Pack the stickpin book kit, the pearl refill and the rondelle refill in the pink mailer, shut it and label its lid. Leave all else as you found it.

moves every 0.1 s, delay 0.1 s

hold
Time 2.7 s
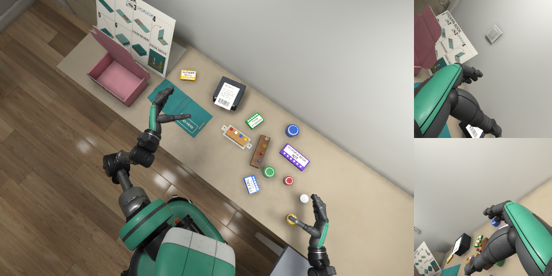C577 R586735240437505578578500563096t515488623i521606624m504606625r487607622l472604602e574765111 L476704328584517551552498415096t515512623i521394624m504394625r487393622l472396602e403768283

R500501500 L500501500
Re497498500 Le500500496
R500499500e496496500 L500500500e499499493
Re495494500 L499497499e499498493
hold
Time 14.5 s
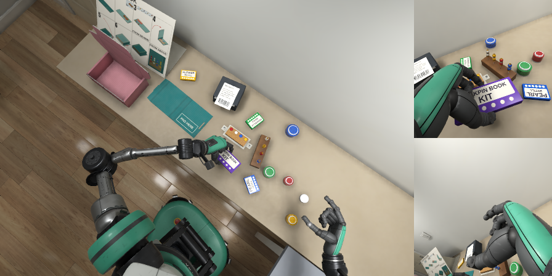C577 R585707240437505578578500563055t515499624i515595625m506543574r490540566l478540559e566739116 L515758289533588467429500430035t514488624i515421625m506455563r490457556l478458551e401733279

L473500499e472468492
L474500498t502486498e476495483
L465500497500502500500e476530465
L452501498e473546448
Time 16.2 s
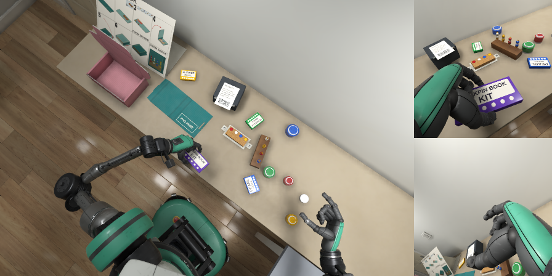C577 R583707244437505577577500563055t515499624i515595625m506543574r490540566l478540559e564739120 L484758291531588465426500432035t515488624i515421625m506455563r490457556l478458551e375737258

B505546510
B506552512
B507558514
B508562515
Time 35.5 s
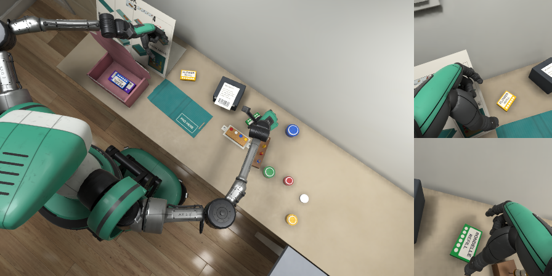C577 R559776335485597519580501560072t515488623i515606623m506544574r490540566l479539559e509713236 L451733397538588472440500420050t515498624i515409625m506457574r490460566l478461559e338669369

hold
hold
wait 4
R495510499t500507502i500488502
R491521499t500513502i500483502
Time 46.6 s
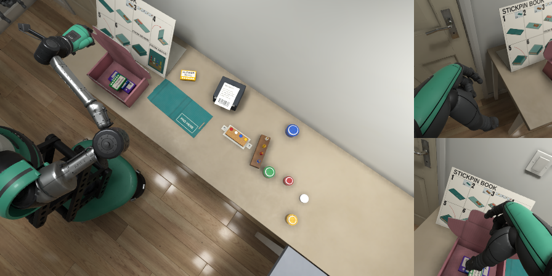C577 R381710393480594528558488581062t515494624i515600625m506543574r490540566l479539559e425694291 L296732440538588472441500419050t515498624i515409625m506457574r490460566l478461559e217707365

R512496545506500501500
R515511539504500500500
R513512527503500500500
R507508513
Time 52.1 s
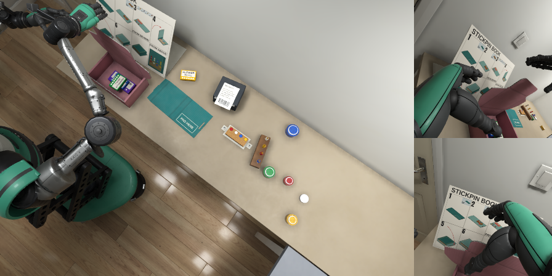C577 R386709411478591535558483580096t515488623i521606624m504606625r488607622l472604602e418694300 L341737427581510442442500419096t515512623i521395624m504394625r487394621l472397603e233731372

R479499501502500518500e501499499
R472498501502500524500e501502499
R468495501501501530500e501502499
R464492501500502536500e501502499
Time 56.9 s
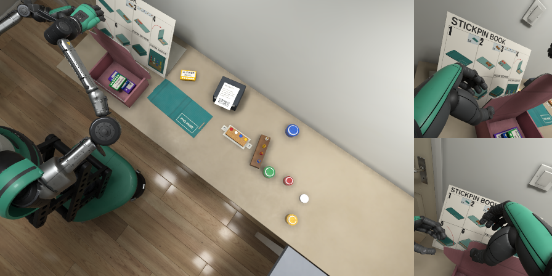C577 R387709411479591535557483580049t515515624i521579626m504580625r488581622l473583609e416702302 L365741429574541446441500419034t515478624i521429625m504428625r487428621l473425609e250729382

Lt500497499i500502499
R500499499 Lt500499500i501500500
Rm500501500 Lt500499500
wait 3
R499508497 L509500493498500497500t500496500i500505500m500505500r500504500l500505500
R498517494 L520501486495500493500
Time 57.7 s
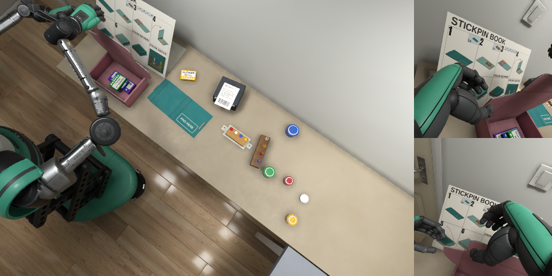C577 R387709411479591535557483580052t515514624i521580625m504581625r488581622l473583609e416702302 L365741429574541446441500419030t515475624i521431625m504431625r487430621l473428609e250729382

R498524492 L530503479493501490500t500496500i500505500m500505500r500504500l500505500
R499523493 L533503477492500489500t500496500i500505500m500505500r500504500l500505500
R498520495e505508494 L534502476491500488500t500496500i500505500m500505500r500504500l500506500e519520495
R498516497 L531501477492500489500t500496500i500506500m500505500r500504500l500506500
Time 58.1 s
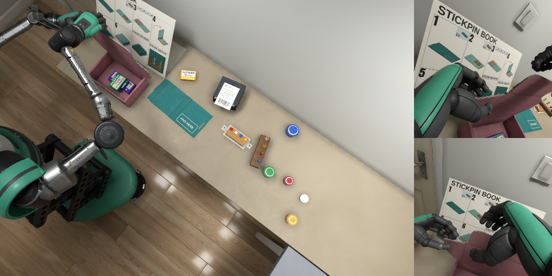C577 R386717408479591535557482580052t515514624i521580625m504581625r488581622l473583609e418707300 L375742422578527443441500419019t515471624i521437626m504437625r487435621l472434609e255736381

R499508499 L525501481494500491500t500496500i500506500m500505500r500504500l500506500
L517501487496500494500t499496500i500506500m500505500r500505500l500506500
L509500493497500497500t499496500i500506500m500505500r500505500l500506500
Lt500496500i499506500m500505500r500505500l500505500
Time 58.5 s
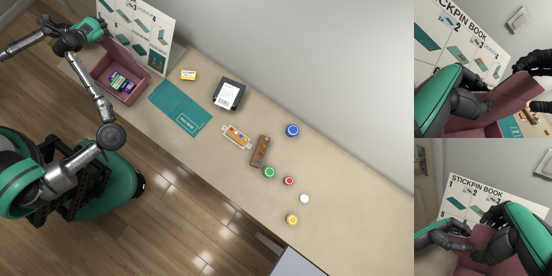C577 R386721408479591535557482580052t515514624i521580625m504581625r488581622l473583609e419708299 L386742414580512441441500419007t515466624i522444626m504443626r487440621l472442610e262742379

Lt500496500m500505500r500505500
Lt500495500r500505500
Lt501494498i500505498m500501499r500508500l501504500
Lt501488495i500508497m500502498
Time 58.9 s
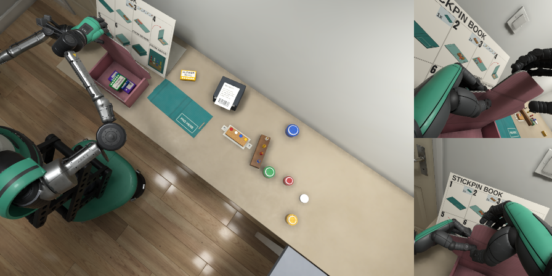C577 R385721408479591535557483580052t515514624i521580625m504581625r488581622l473583609e419708299 L387742414580511441441499419000t515463625i521448626m504448626r487447622l472447610e263743378

Lt502482493i499510496m500504497r501503499
Lt502482493r501504498l500502499
Lt502482493i499510496
R498500497 L500501500r501503499
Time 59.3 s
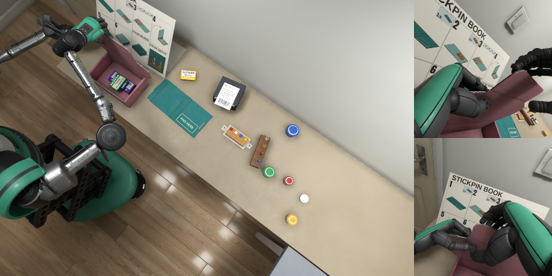C577 R386721408479591535557483580052t515514624i521580625m504581625r488581622l473583609e419708299 L387742414580511441441500419000t515462624i521449626m504449625r487449622l472450610e263743378

R495499492 L500503500r501503499
R493499489 L500504500
R492499488 L500504499500500500500
R492501489i500499500m500499500
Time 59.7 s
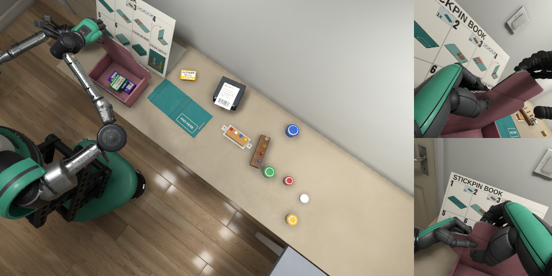C577 R384721405479591535557482580053t515514624i521581626m504581625r488581622l473583609e420709298 L387742414580510441441500419000t516462624i522449626m504449624r488450622l472451609e263743378

R491502489i500498500
R491504488
R490507486i500497500m500497500r500498500 Lt500481493i499507497m501501500
R489511486r500497500 L501503502
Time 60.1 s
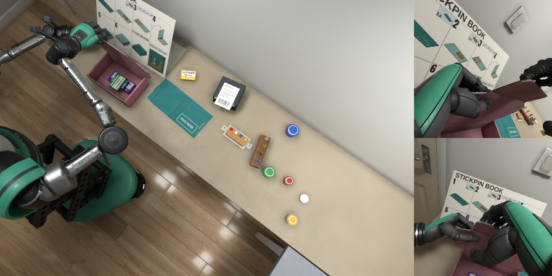C577 R381721401479591535558482580054t515514624i521582626m504583626r488583622l473583609e421710296 L386742413580510441440500420000t516464625i521451625m504450624r488451622l473451609e263744378

R489515486m500495499r500496500 Li499505498
R490519488i500497499r499495500e503506493
R492521490i500499500m500495499
R494523493i500501500m500494499r500494499 Lt499480493
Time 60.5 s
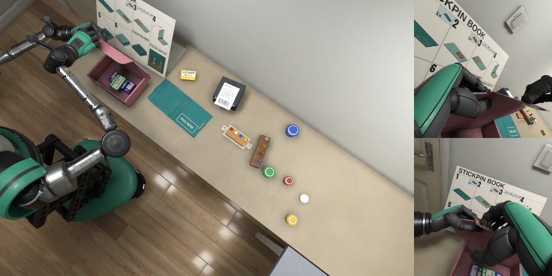C577 R377726395480591536557481580052t515513624i521579625m504583626r488584622l473583609e423712293 L386742413580510441440500420000t516464625i521451625m505450624r488450622l473451609e263744378

R497527496r500493499
R499526498r500492499
R501523501m500502500r500492500 Lr500503498
R501515502m500503501 Li499507497
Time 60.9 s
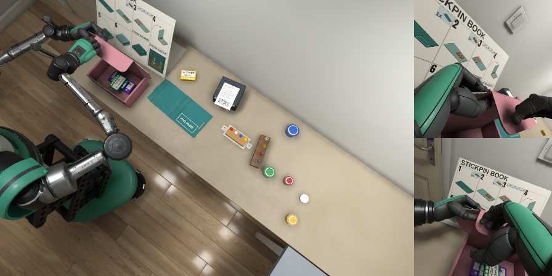C577 R375734393480591536557481580050t515513624i521580625m504577625r488581621l473583609e423716291 L386742413580510441440501420000t516463624i521450625m505449625r488450622l472450609e263744378

R501507501
R500497500
R500487499r499501501
R501479501r499502501
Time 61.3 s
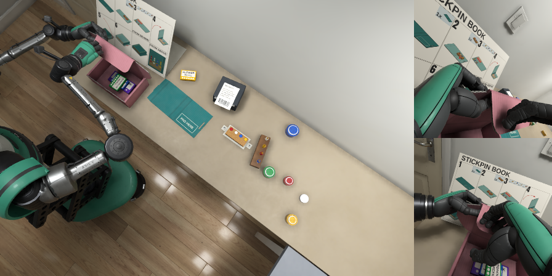C577 R375736393479591535557482580051t515513624i521580625m504580626r488576621l473583609e423717291 L387742414580510441441501420000t516463624i521450625m505449625r487450622l472450609e263744378

R504473505r499503501e500485506
R507472510r499504500e499483507 L500502500
R509475513r500504500 L500500500
R508482511 L500499500
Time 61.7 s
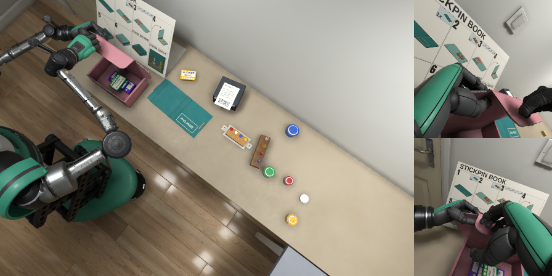C577 R377727395479591535557483580051t515513624i521580625m504580626r487578622l473583609e423712293 L387742414580510441441500420000t516462624i521449626m505449625r487450622l472450609e263744378

R505491506
hold
hold
Lt499482493i499509497r501505498l501501500
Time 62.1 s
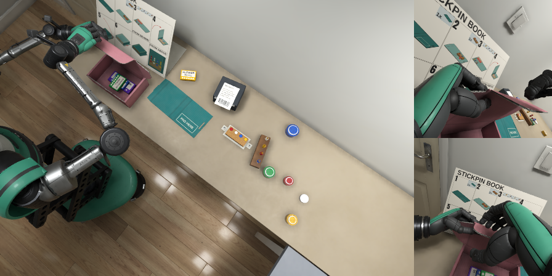C577 R379722398479591535557483580051t515513624i521580625m504580626r487581622l473583609e422710295 L387742414580510441441500419000t515462624i521449626m505449625r487450622l472450609e263743378

R501499498t500503500i500497500m500497500r500497500l500498500 Lt499486495i499507498m500501500r501504498
R509494492501500501500t500505500i500495500m500495500r500495500l500496500 Lt500495499i500502499r500501499l501500500
R519488484501500502500t500505500i500495500m500495500r500495500l500496500 Lt500501500i500499500m500499500r500499500l499499500
R536489479503500507500t500504500i500495500m500495500r500495500l500496500 Lt500501500i500497501r500498500l500499499
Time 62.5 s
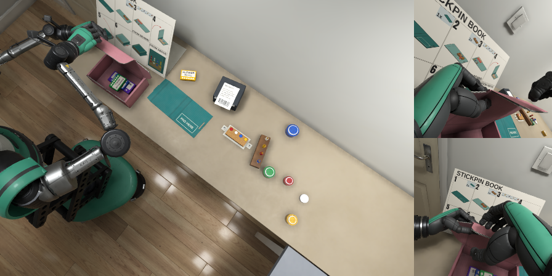C577 R381721396478591535558482580045t515517624i521576625m504576626r487577622l473580609e423710293 L387742414580510441441500419000t515464625i521450626m505449625r487450622l473450609e263743378

R547494477504499513500t500504500i500496500m500496500r500495500l500496500 Lt500501499i500496500m500497500r500497500l499497500
R555499477506498516500t500504500l500496500e521513447 Lt500501499i500493501m500497500r500497500l500497500
R556499478506498517500i500498500l500497500e517510447 L499500501501500501500t500505500i500490501m500493500r500493500l500493500
R556499478506499516500t500501500i500499500 L490501507503500504500t500511500i500483499m500488500r501490500l500486500
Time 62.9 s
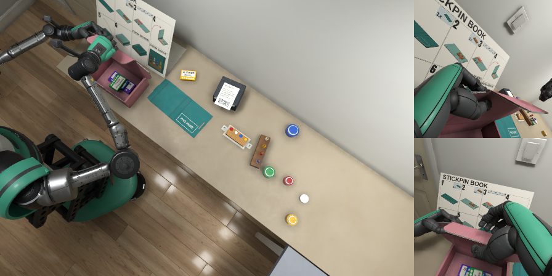C577 R398718388463584540559487580035t515521624i521572625m504572626r487572622l473575609e430714277 L387742414580511441441500419004t516466624i521448626m505446625r487446622l472447609e263743378

R555500478506499516500t500501500 L481502514506500508500t500514500i500481499m500487500r501486500l500480500
R554503478506498516500 L475503518508500511500t500508500i500488499m500488500l500485500
R554508479506498516500 L474503519509500512500i500493499r500491500l500492500
R552517480505499514500 L474503519509500512500
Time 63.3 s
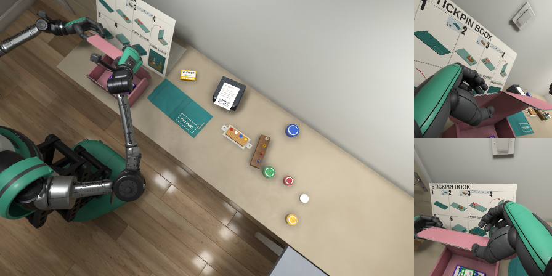C577 R420718379445570546559494580034t515522624i521571625m504572626r487572622l472574609e434717259 L379744419578524443441500419033t515478624i521430626m504431625r488432622l472428609e258739380

R548526481504499511500 L474504520509500512500l500499500e485479506
R541536484503499508500 L473504520509500512500
R534542486502500506500 L473503519509500512500
R529546488501500504500 L477503516508500511500
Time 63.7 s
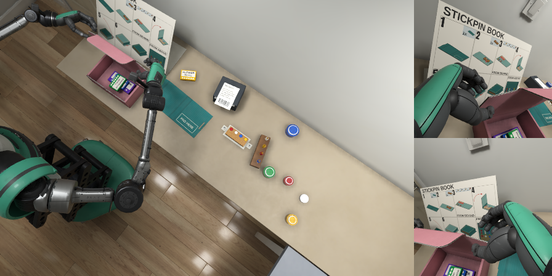C577 R438729372435558548559498581034t516522624i521571625m504572626r487572622l472574609e433722250 L368746427573544447441500419035t515478624i521428625m504429625r488428622l472426609e252731383

R525544490501500503500e495513496 L482502513506500508500
R519535493 L490502507503500505500
R513524495501500501500
R506512497 L500500500
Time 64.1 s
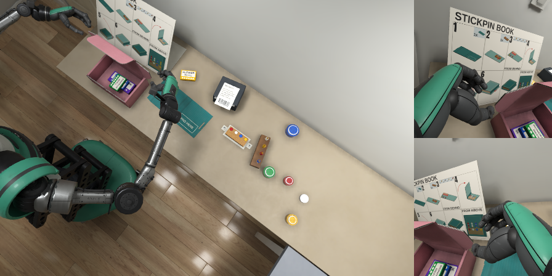C577 R447744369432555549559499581034t515522624i521571625m504572626r487572622l472574609e431728248 L362747432568554450441500419035t515478624i521428625m504429625r488428622l472426609e250726383

hold
hold
hold
R490500506499501500500t500503500i500497500m500497500r500497500l500498500 L507500491500497500500t500497500i500502500m500502500r500503500l500503500
R480500513499502500500t500505500i500495500m500495500r500495500l500495500 L515500483500495500500t500494500i500504500m500505500r500505500l500505500
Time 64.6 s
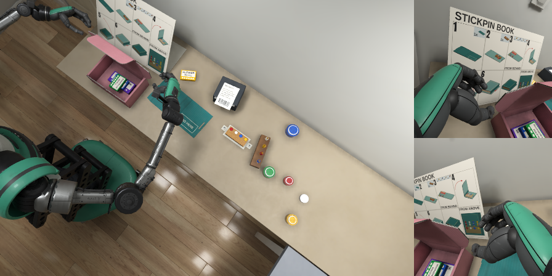C577 R448747368432554550559499581034t515522624i521571625m504572626r487572622l472574609e430729248 L362747432568555450441500419035t515478624i521428625m504429625r488428622l472426609e250726383

R472500519i500495500m500494500r500495500 L523500478500495500500i500504500r500505500l500505500
R472500520500501500500t499505500i500495500m500494500r500495500l500495500 L525499480t499495500i500504500m500505500r500505500l500505500
R476500518t499504500i500495500m500494500r500495500l500495500 L523500483t499496500i500504500m500505500r500505500l500505500
R483500513t500504500i500495500m500494500r500495500l500495500 L518500488t500496500i500504500m500505500r500505500l500505500
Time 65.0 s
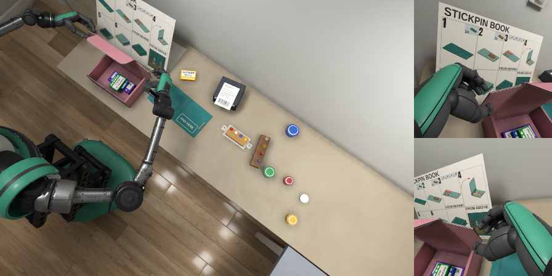C577 R439747374433555550560500580023t515527624i521565625m504565626r487566622l472569609e430730250 L370748425570555454446500416024t515472624i521433625m504434625r488434622l472432609e250726384

R491500507t500504500i500495500m500494500r500494500l500495500 L510500493t500496500i500504500m499505500r500505500l500506500
Rt500505500i500495500m500494500r500494500l500494500 Lt500495500i500504500m499505500r500505500l500505500
Rt500505500i500494500m500494500r500494500l500494500 Lt500495500i500504500m500505500r500505500l500506500
Rt500505500i500494500m500494500r500494500l500494500 Lt500495500i500505500m500505500r500505500l500506500
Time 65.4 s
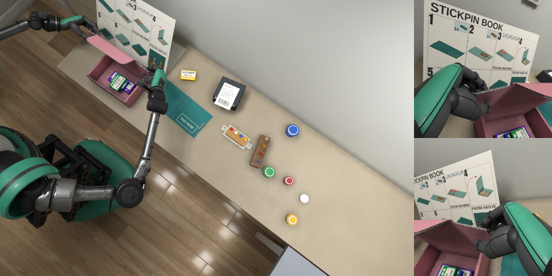C577 R434747378433555550560500580011t515533625i521559626m504558626r487559622l472562609e430730253 L375748422570555454446499416013t515467625i521438625m504440625r488440622l472439609e253726384

Rt500505500i500494500m500494500r500494500l500494500 Lt500495500i500505500m500505500r500505500l500506500
Rt500505500i500495500m500499499l500494500 Lt500495500i500505500m500505500r500505500l500505500
Rt500501499i500498499m500498499r500496500l500495500 Lt500500499i500505500m500505500r500504500
Rt501508497i500496498m500497498r501498499l501494500 Li500505500m500501500r500501500
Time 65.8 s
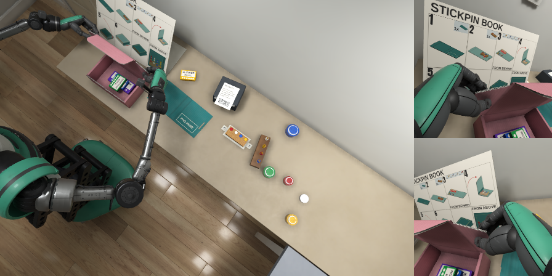C577 R434747378433555550560500580001t515537625i521553626m504553626r487552622l472555610e430730253 L375748422570555454446500416003t515462625i521443625m504446626r488446622l472446609e253726384

Rt501514495i500493497m500495498r501497499 Lt500496499i500503500m500501499r500501499l501501500
Rt502518493i499492497m500495498r501497499 Lt500489498i500502499m500502499r500501499l500503500
Rr500497499 Lt501483495i500504497m501504498r500502499
Ri499491497m501494498 Lt502481493i500507496m501505498
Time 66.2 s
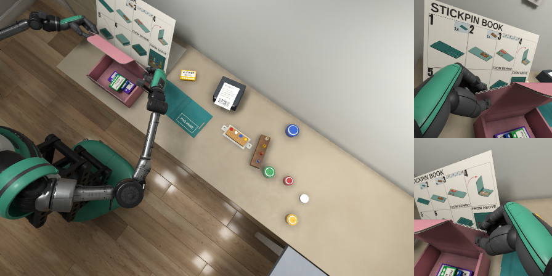C577 R434747378433555550560500580000t515538624i521552625m504552625r488551622l473549610e430730253 L375748422570555454446500416000t515462625i521447626m504447625r487447622l472448609e253726384

Ri500491496r500497498 Li499508496m501506497r501503499
Rt501516494 Li499509497
R499499499500503501500t501517494 L499499499500497500500t501484494
R497499497500508501500 L497500497499492500500
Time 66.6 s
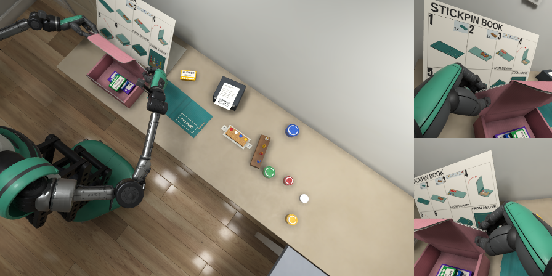C577 R434747378433555550560500580000t516538624i521551625m504551626r487550621l473549610e430730253 L375748422570555454446500416000t515460624i521446625m505447626r488447622l472450609e253726384

R495499495500512501500 L496500494499488500500
R494500493501514501500 L496500492499486499500
R493500493501516501500 L496501491499485498500
R492500493502517501500 L497501490499483498500
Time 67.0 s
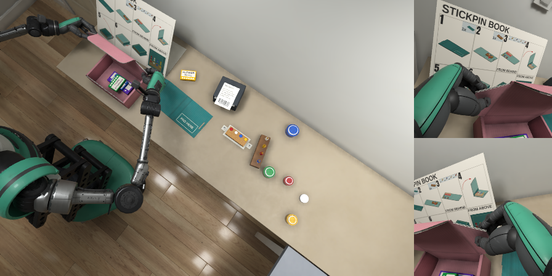C577 R433747377440554560571500570000t515538624i522551625m504551626r487551622l473549610e430728247 L374748420576554464458499409000t515460624i521447625m505447626r488447622l472450609e248724384

R490500494502519502500e496506487 L498501489499480497500e495515492
R488501495503521503500e492517492 L499501487499478496500
R486501495504524503500e488527498 L500501486499476496500
R485501496505525502500 L501501485499476495500
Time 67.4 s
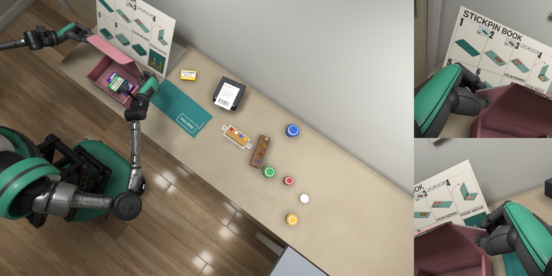C577 R431747374457552574586500550000t515538624i522551625m504551626r487551622l473549610e429730241 L373748417584551485482500402000t515460624i521447625m505447626r488447622l472450609e245729380

R485501498505524502500 L503501485499476494500
R485501500505523502500 L505501485499478494500m500506497l502501499
R484501501505522502500 L506501485500478495500
R483501502505521502500 L508501484500479495500e534527490
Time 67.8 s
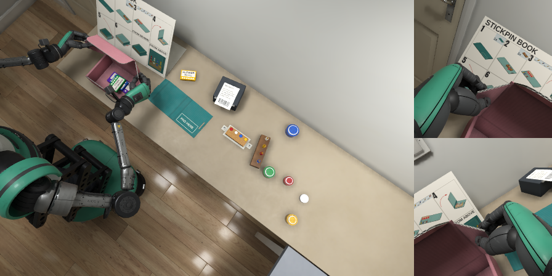C577 R426747373483546587598499520000t515539624i522552625m504551626r487550621l473549610e423743244 L373748413588546513514501401000t515460624i521446625m504447625r488448621l472450609e251741376

R483502504506521501500m500494497r501499500 L510501484501479494500e538525489
R482502506506520500500 L511501485501480494500l500499500
R483502507505518500500e477521531 L511502487502483495500
R486501507505514500500 L511501489502487495500
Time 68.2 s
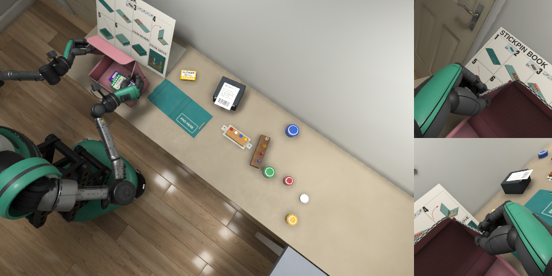C577 R422747374509539592600499491000t516539624i522553626m504551625r488549621l473549610e413755254 L375747409583539539542501409000t515460624i521446626m504447625r488449621l473451608e265751372

R489502506505509500500i498489496m501493497r500501500 L509502491501491496500
R490503503504504500500 L507503491501496497500
R490504501 L504504491501499498500
R490505498502499501500 L502505490501501498500
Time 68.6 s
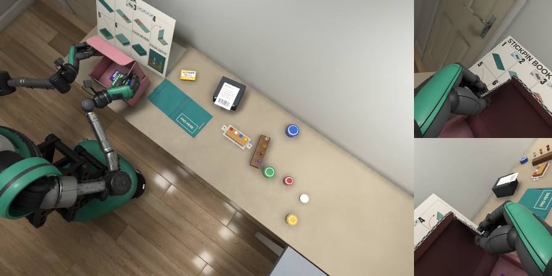C577 R419747375524532592597499475000t516539624i521555626m503553626r488550621l473549610e407759262 L377747407578533553556501417000t516459624i521444626m504446625r488449621l473450608e274755369

R489507496 L500507489500501498500
R489508494502498501500t500514495m501490495 L498508488
R489510493 L497510487500502499500
R488512492501498500500m501488494 L495512486e491503497
